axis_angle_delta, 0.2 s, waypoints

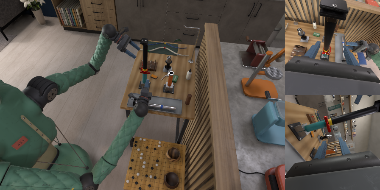R 592 595 181, -18 98 0, 3 0 100, 40. L 470 697 327, 82 8 -57, 9 -100 0, 76. Camera 855 -146 1051, -23 58 -78, 93 38 0

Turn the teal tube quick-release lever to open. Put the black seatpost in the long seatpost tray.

right position: -0.8 2.9 -0.4; rotation: 0.04 -1.00 -0.01 0.4
left position: 0.0 -0.1 0.0
